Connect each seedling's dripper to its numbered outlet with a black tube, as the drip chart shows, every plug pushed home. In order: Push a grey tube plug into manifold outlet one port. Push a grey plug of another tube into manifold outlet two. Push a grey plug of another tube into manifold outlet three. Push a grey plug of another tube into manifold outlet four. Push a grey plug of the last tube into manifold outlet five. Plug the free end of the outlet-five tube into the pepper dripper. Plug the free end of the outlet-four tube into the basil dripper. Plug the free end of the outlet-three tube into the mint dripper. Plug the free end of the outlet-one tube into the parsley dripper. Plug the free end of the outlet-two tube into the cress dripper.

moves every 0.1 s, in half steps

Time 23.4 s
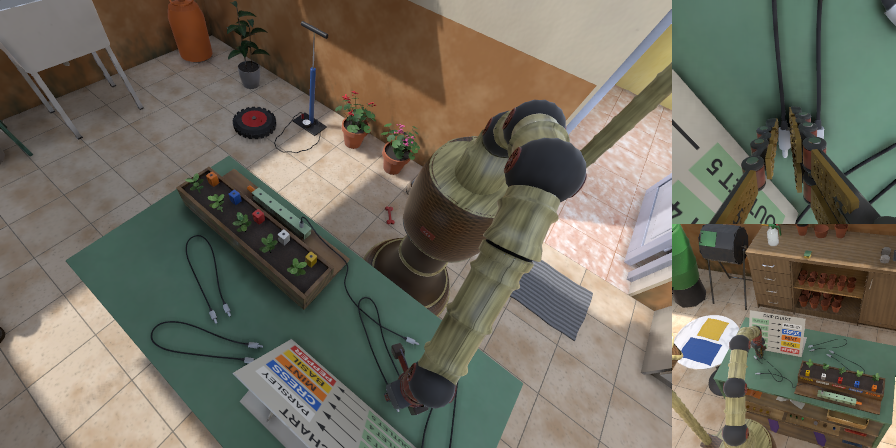C557 R563729269500600500594500534013e598591341

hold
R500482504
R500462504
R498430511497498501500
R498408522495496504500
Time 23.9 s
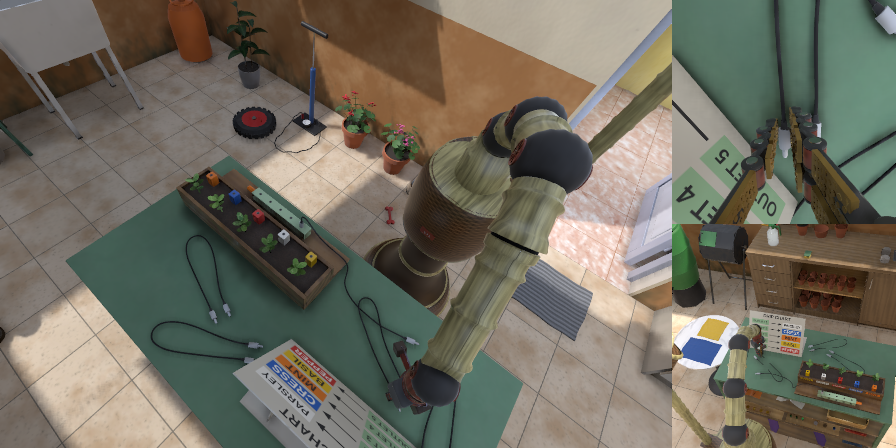C557 R562722269500600499594500535014e599586344

R491402551487486509500
R488414580479476515500
R484438601471464524500
R482458607467456534500
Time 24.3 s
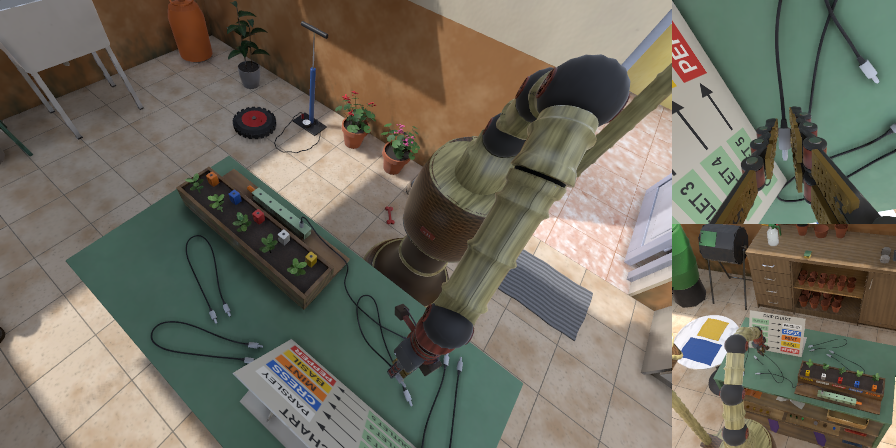C557 R560705283490598483586517548013e604564363

R487478584475466529500
R492490550486484519500
R495498523494496510500
R494500520495498508500
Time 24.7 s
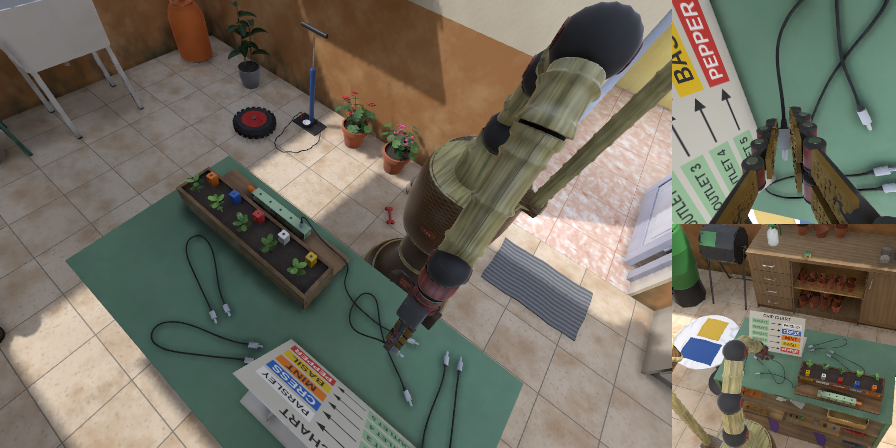C557 R558703296479592468573537557013e607557374

R494496525493498507500
R497492531490500508500
R496488528490500508500
R496492528492498509500
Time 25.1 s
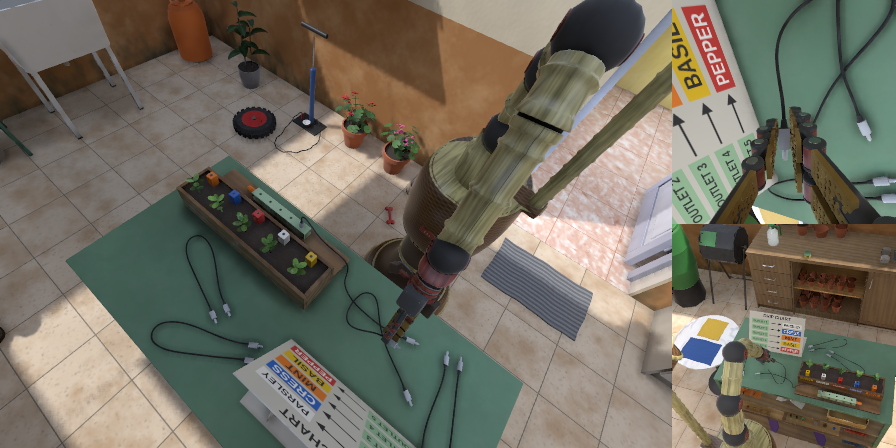C557 R557702300474589462571544555013e608555379

R496496526492498509500
R496498526492500509500
R496492526493502507500
R496492526493502507500
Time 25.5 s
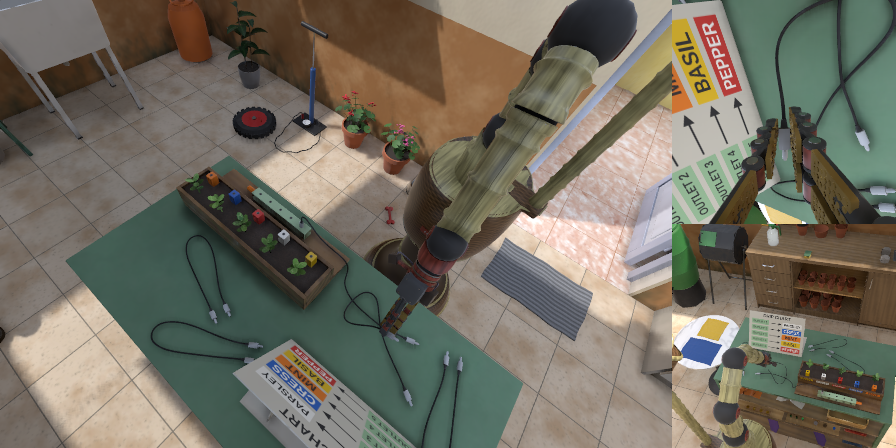C557 R556702305470585456568551553013e611557386

R497496524493502507500
R498500522491502506500
R496498521491504506500
R494496525493504507500
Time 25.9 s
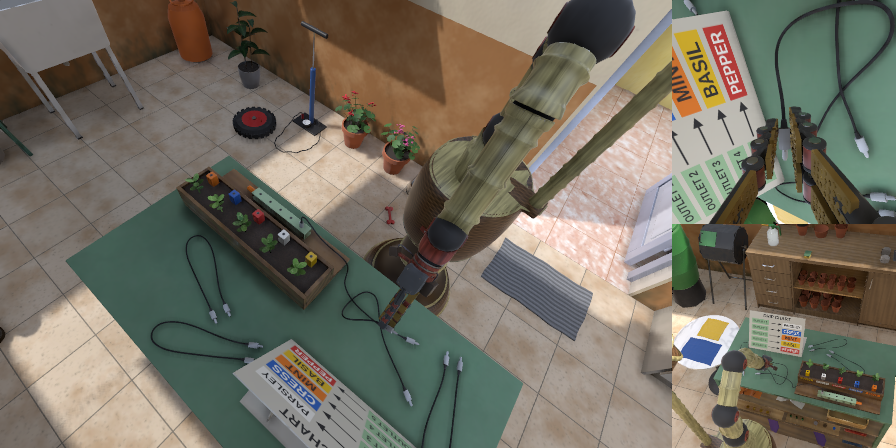C557 R555702309465581452566557549013e612557388

R495496527493504507500
R496494526491504506500
R497494524492504505500
R497496524492502505500
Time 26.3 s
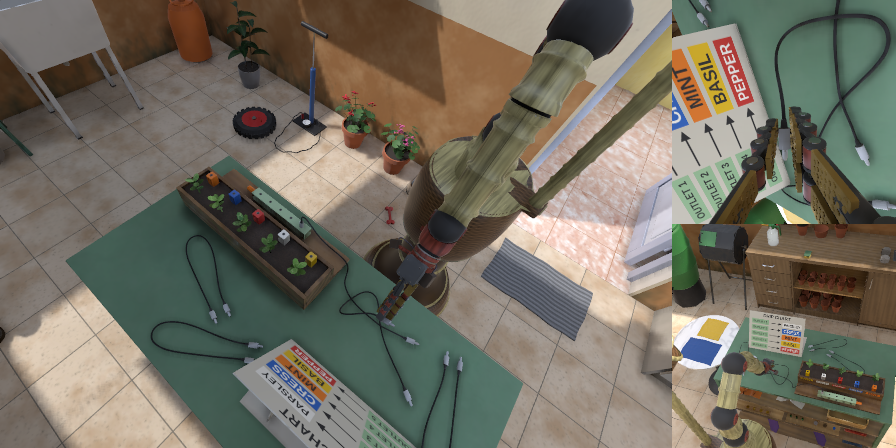C557 R554701314460576449565563544013e613557391

R496496526491502506500
R490496553482508517500
R484492589470514528500
R478490614464516539500
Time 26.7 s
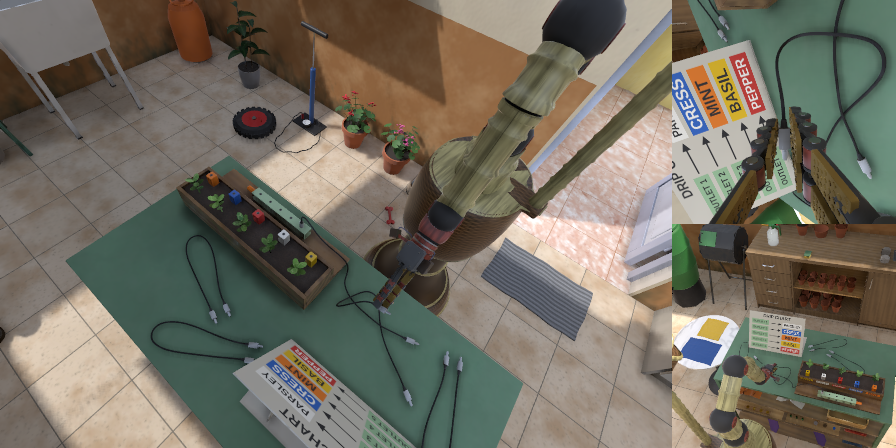C557 R552701324450564442559574532013e613559395

R473488618467516545500
R463488614482508559500
R457488610502502575500
R450488606518498584500
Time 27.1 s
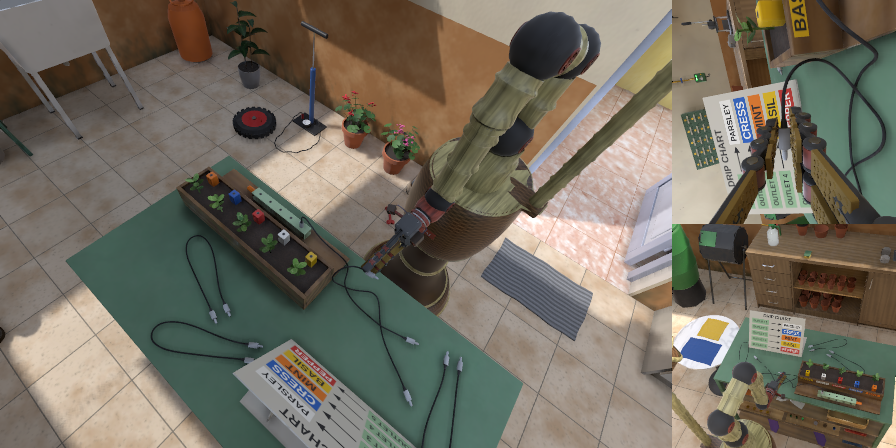C557 R545699347428532438525595519013e604573398

R445484602528496586500
R438484598539496581500
R430482593549496576500
R423484588558494570500
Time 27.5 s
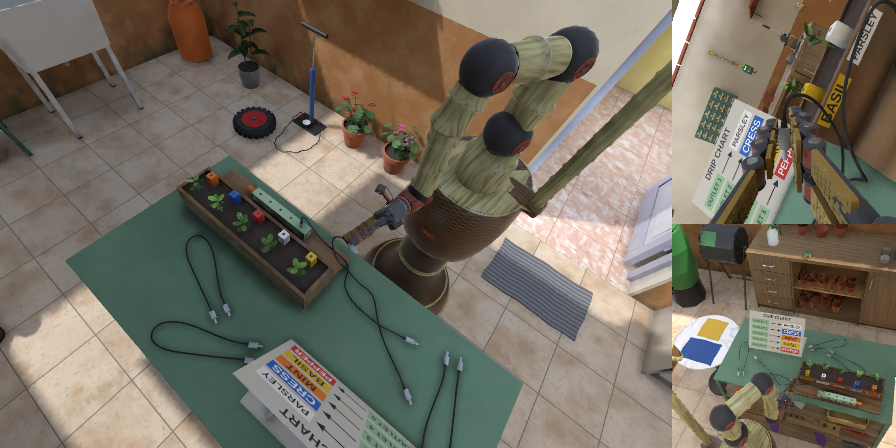C557 R532696366421504438470585544013e590589410

R415484586565492562500
R409486584567488559500e469504594
R404490581565484558500
R402500580558480553500
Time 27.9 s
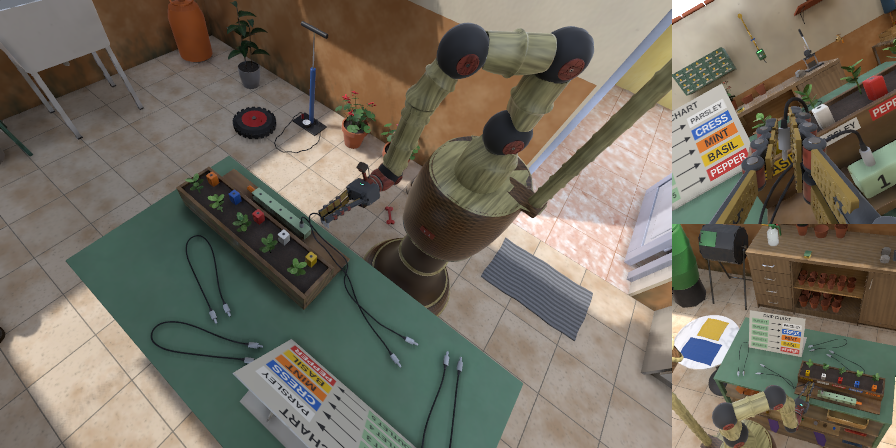C557 R513694383427499431436537567013e583592430

R400508576547482546500
R404524570534484533500
R422548552520492520500
R446564537511498509500
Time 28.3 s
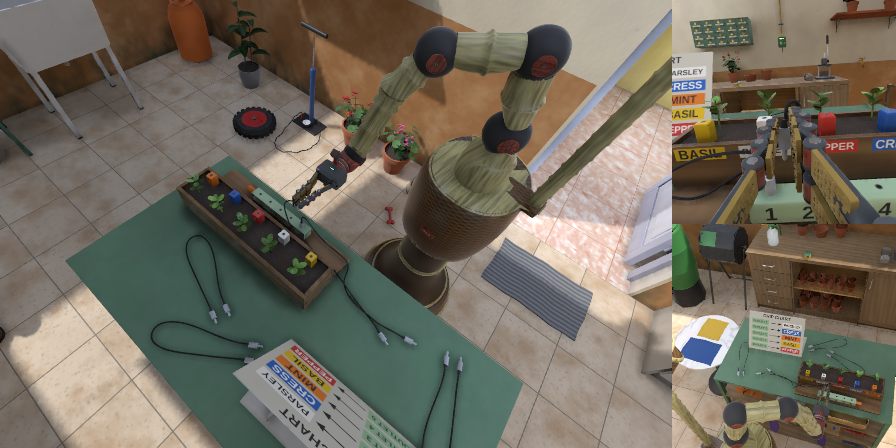C557 R495698396436499423423503564013e574602443

R478558517
R496536502
R505514496
R506502499500502500500
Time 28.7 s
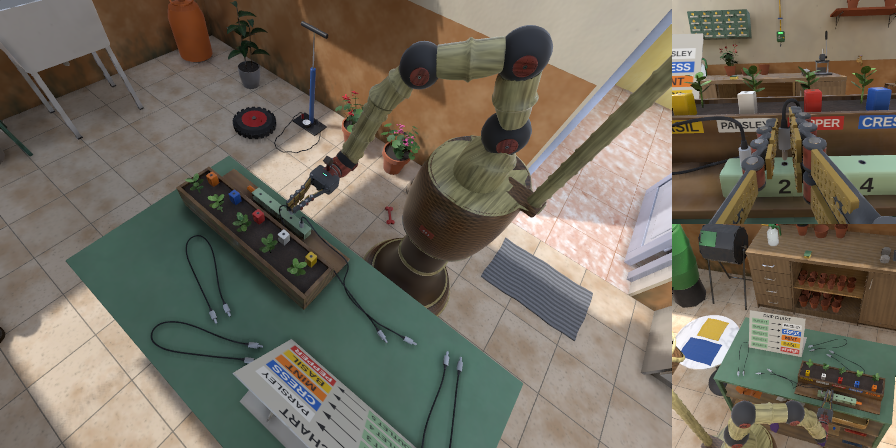C557 R490709399436500423423499564013e570611445

R503496499
hold
hold
hold
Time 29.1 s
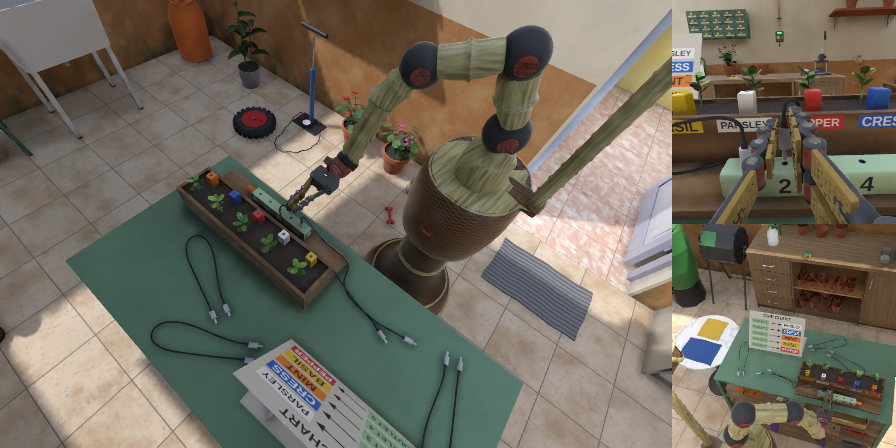C557 R490709399436500423423499564013e570611444

R504496498
R505496496
hold
hold
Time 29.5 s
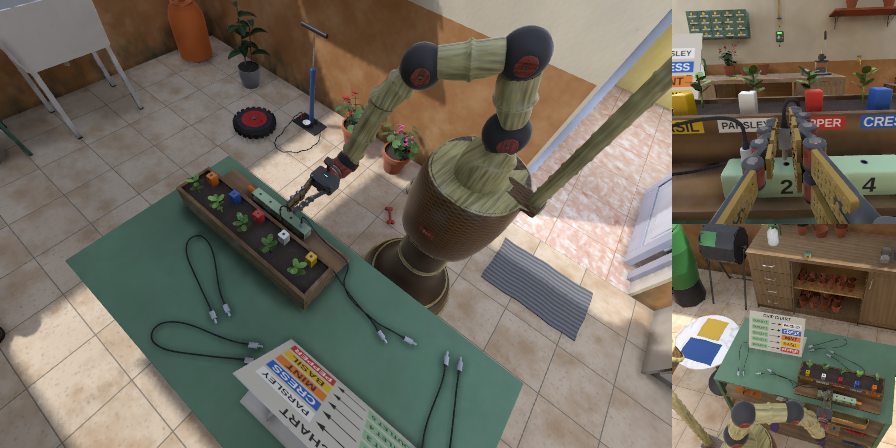C557 R490709399436500423423499564013e570611444

hold
hold
hold
hold
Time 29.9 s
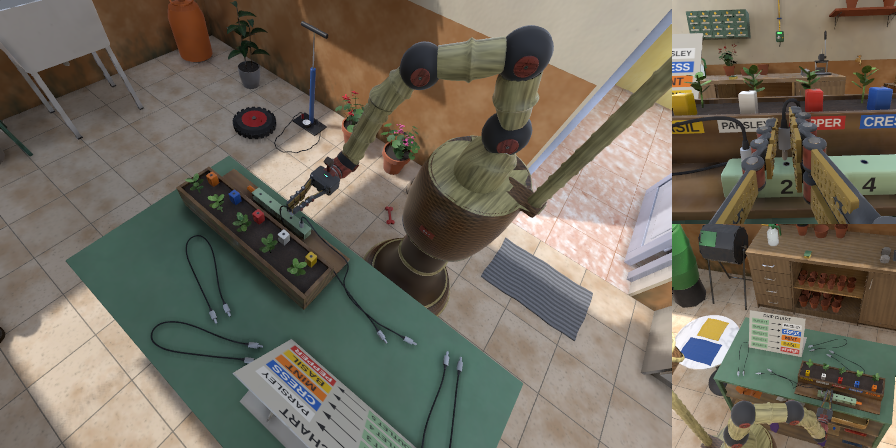C557 R490709399436500423423499564013e570611444

hold
R501498498501500503500
R499500494500500504500
R497502493
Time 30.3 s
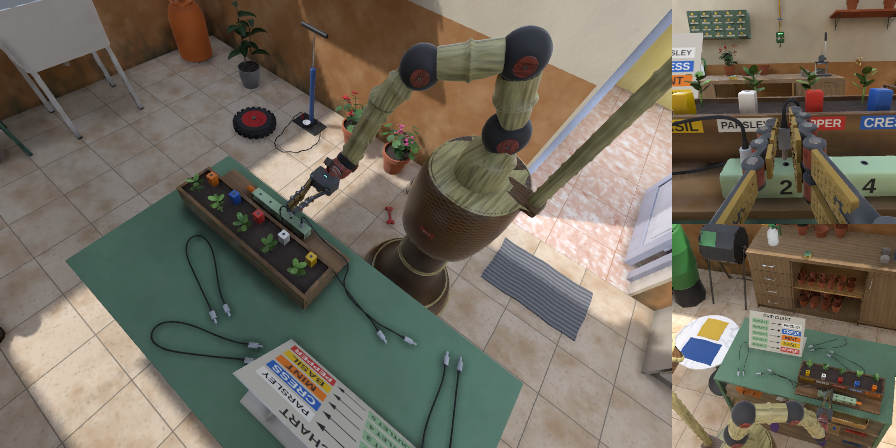C557 R489709398436499423423498564013e570612444

R497502493
R499500497
Re506510499
hold
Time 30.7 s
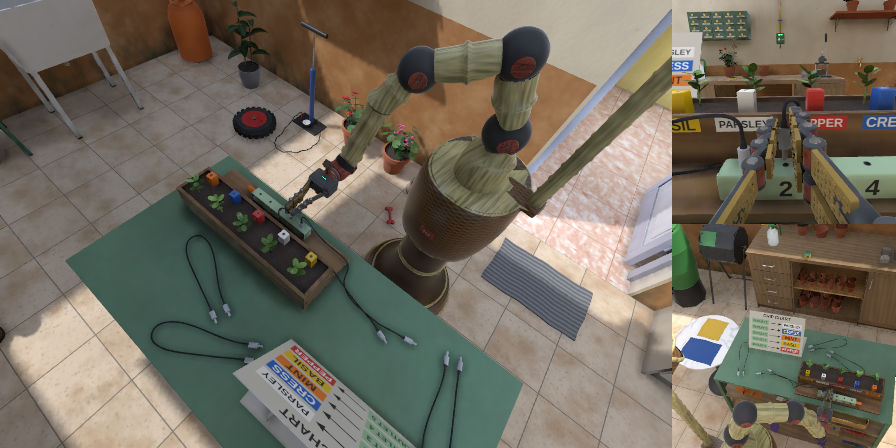C557 R489710398436499423423498564013e569613443

hold
R500498500
R500502500501500503500
R500506500
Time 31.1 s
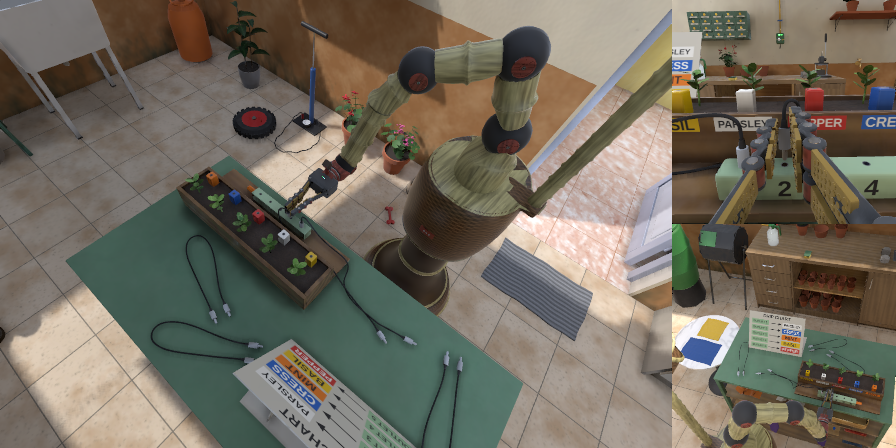C557 R488711398436499423423497564013e569614443

R503506499
R503506499500500500500
R504506500
R504506500
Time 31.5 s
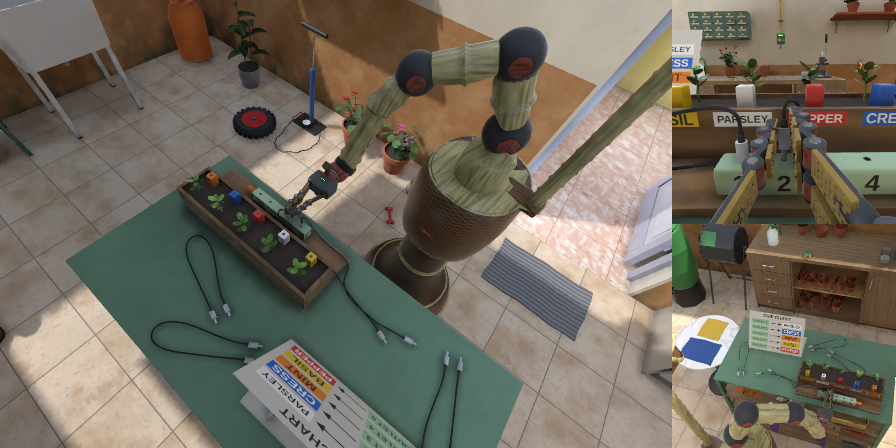C557 R488713398436498423423497564013e568616443

hold
hold
R503500502
R505500503
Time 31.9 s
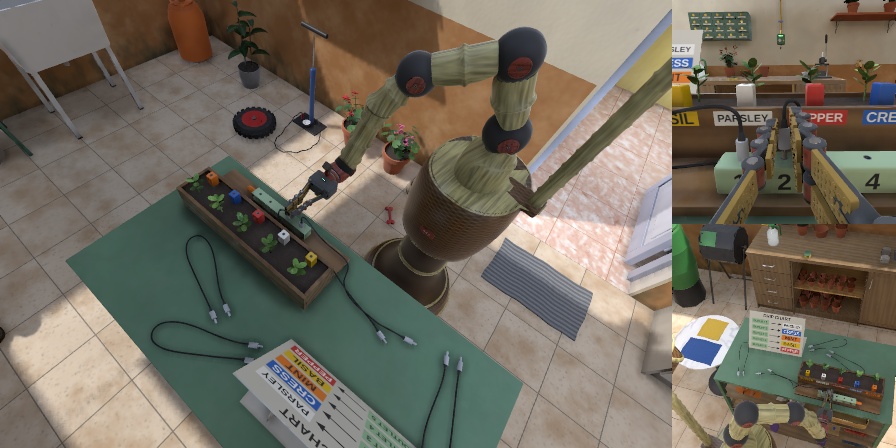C557 R488713398436498423423497564013e568616444

R506500506
R507500507
R507500507
R508502505
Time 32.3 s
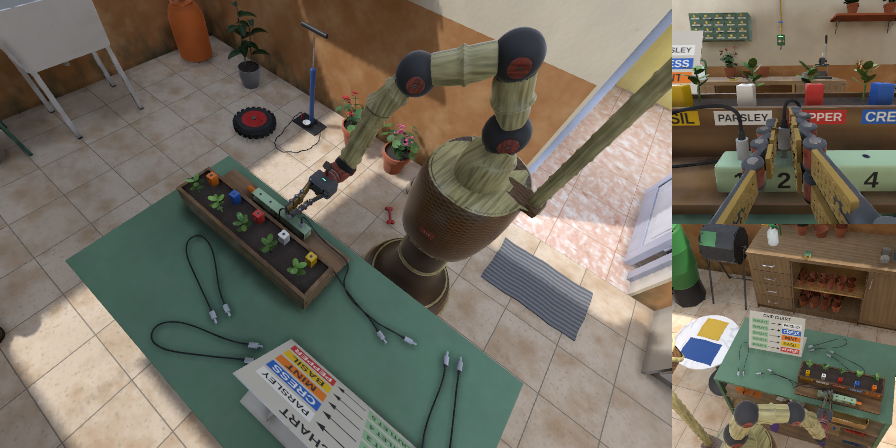C557 R489713398436497423423497564013e568616444

R507506504
R505510503
R505512503
R504512500
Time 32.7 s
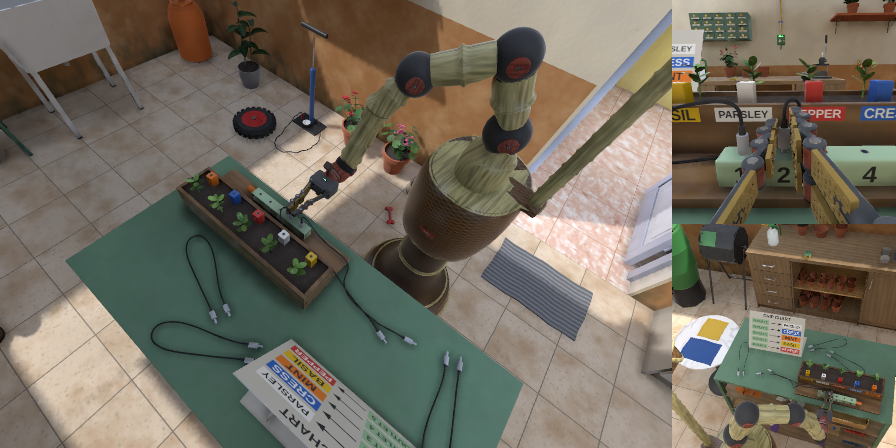C557 R489714399436497423423497564013e568618445

hold
hold
R503508499
R503506499
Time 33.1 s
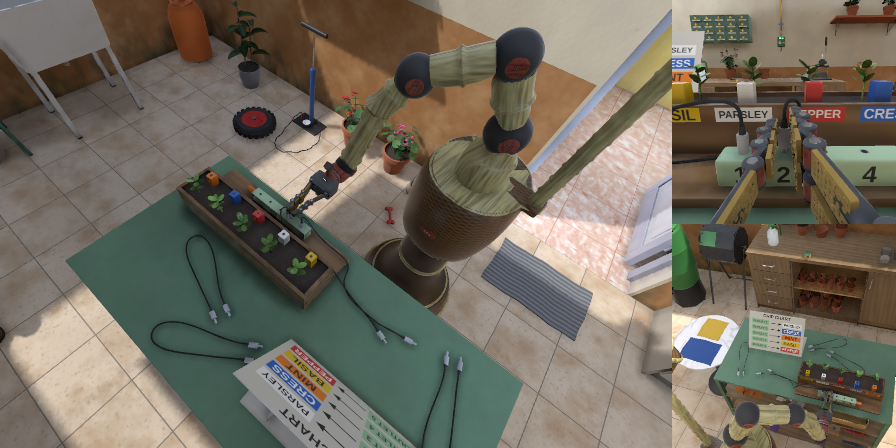C557 R489714399436496423423497564013e568618445

R503508499
R503512499
hold
hold
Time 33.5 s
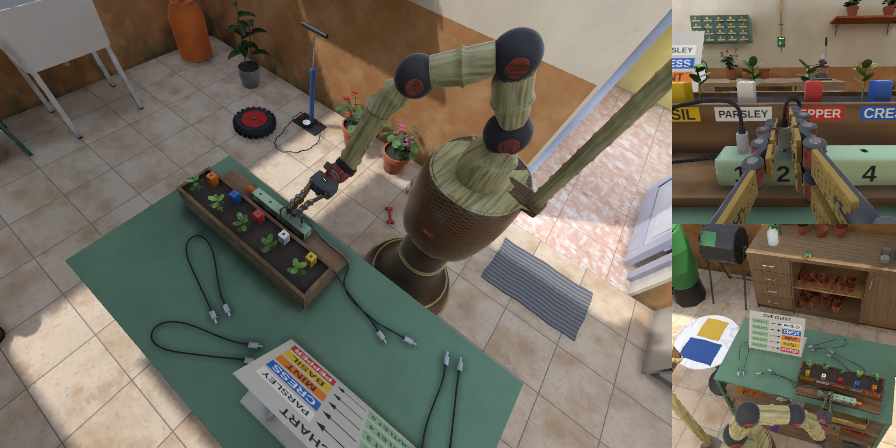C557 R489714399436496423423497564013e568619445

R502510497
hold
hold
R501502498
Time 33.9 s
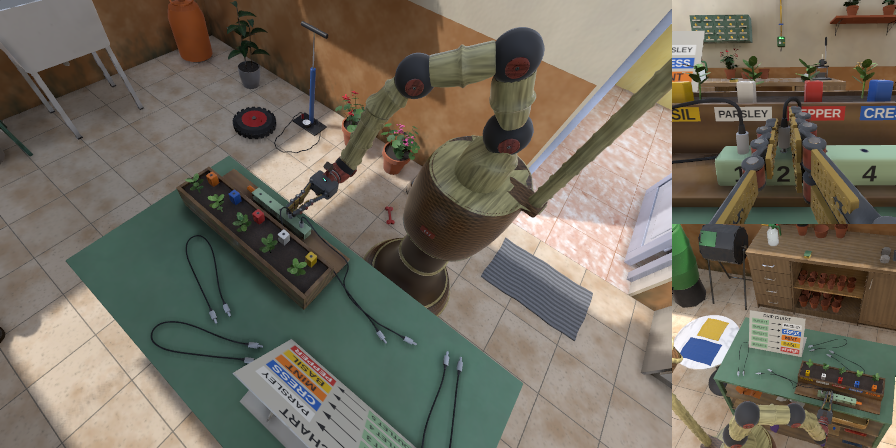C557 R489714399436496423423497564012e568619445

R501496498504500498511
R503494499
hold
hold
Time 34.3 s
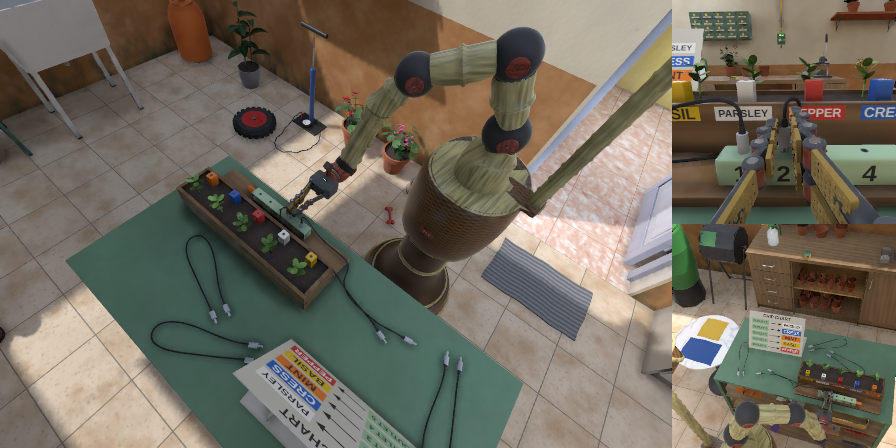C557 R489714399436498423423497564012e568617445

hold
hold
R504496498
hold
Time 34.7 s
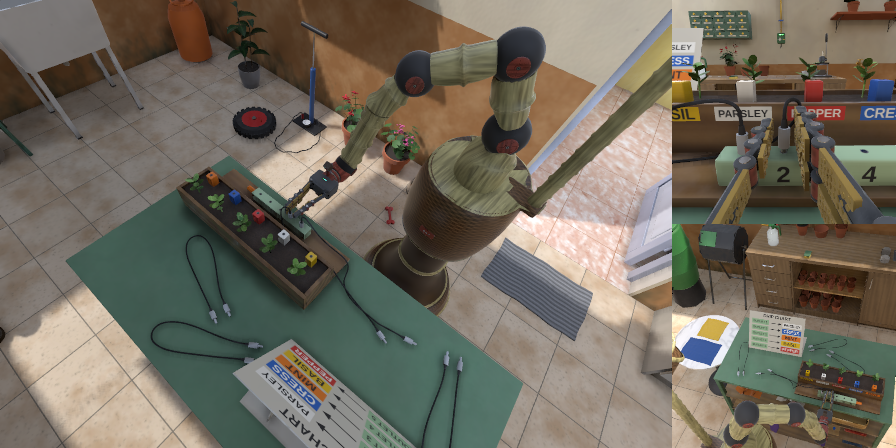C557 R489714399436498423423497564024e569617445

hold
hold
R503494499
R502492497500500500476
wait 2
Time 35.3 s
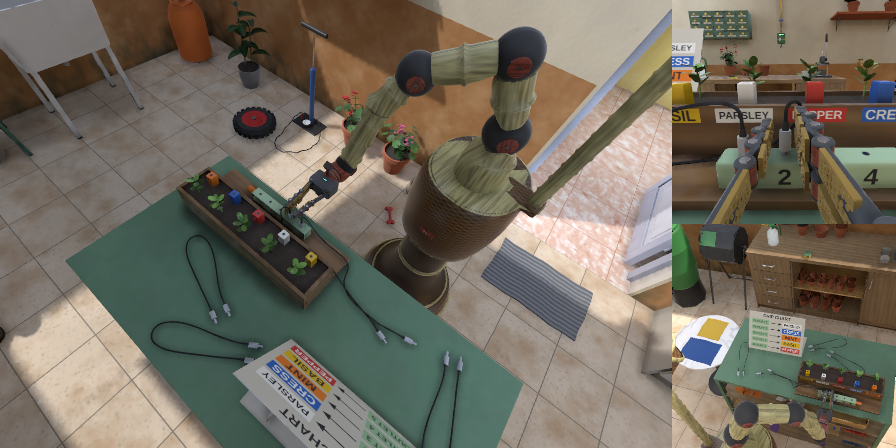C557 R489713399436498423423497564024e569616444

hold
hold
hold
hold
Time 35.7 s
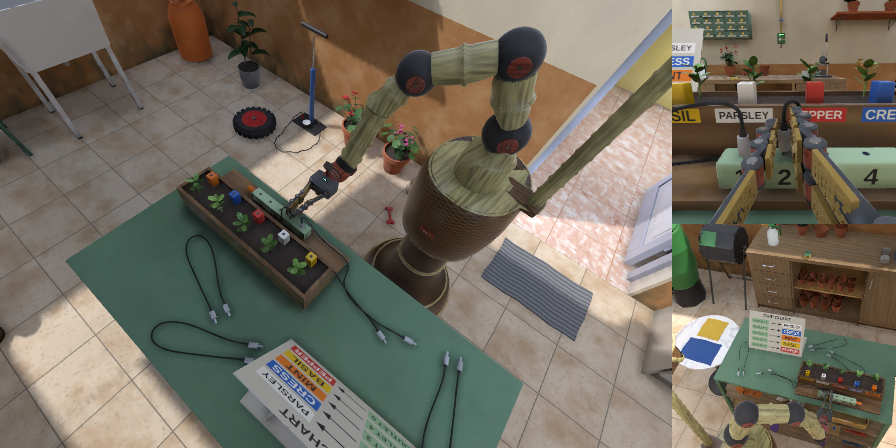C557 R489713399436498423423497564013e569616444

hold
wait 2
R504496500
R506498502
R506506502
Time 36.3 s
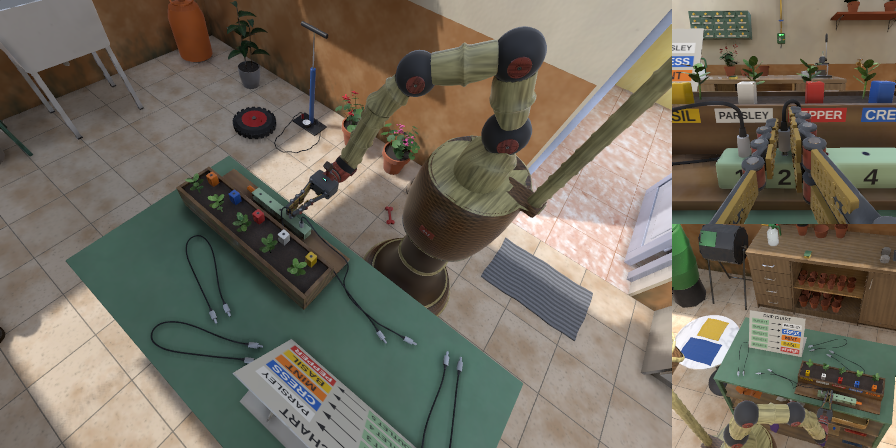C557 R489713399436498423423497564012e569616444

R506514502
R506520502
R506524502
hold
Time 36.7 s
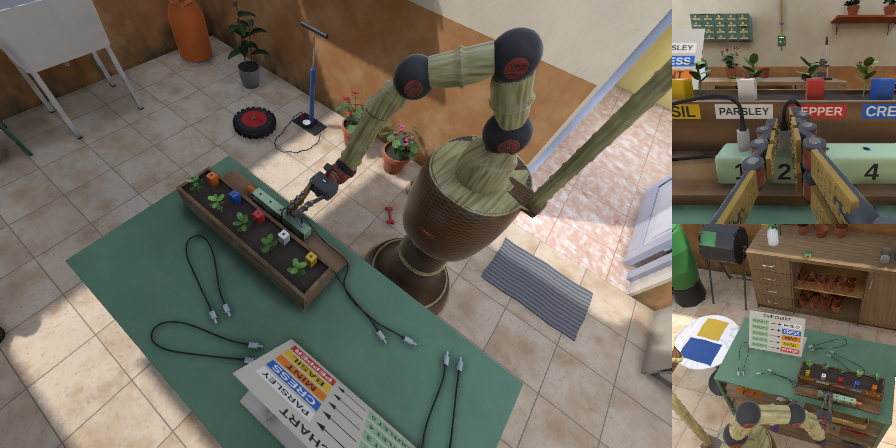C557 R489715399436496423423496564012e567620445

hold
R504512500
R504510500
R504504500
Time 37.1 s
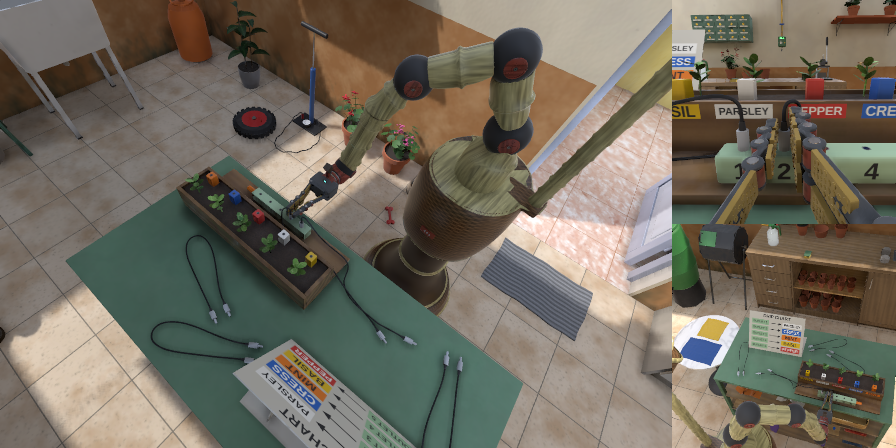C557 R489715399437496423423497563012e567620445

R506498499
hold
hold
R504498500501500498514
